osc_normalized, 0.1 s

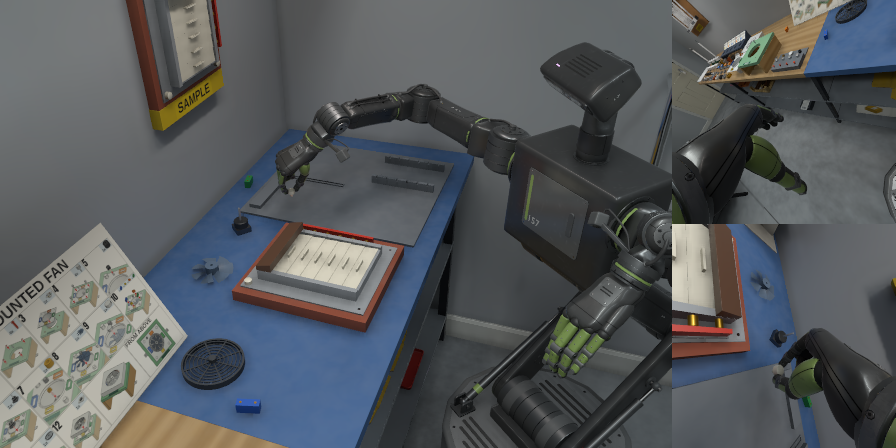R 465 -538 906, 2 -30 -96, 100 -1 3, 5, tips 15 33 124, 16 60 125, 7 45 63, -10 43 55, -22 42 51. L 321 300 1001, 0 0 -100, -100 0 0, 96, tips 15 12 123, 21 -106 124, 4 -106 125, -13 -107 122, -28 -104 102. Base. Camera 976 776 1744, -36 -74 -56, -89 46 -3

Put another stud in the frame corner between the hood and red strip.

[0.057, 0.130, 0.010, -0.003, -0.006, 0.091, 1.00, 0.000, 0.000, 0.000, 0.000, 0.000, 0.000, 0.000, 0.000, 0.000, 0.000, 0.000, 0.000, 0.000, 0.000, 0.000, 0.000, 0.000, 0.000, 0.000, 0.000, 0.000, -1.00, 0.000, 0.000, 0.000, 0.000, 0.000, 0.000, 0.000, 0.000, 0.000, 0.000, 0.000, 0.000, 0.000, 0.000, 0.000, 0.000, 0.000, 0.000]
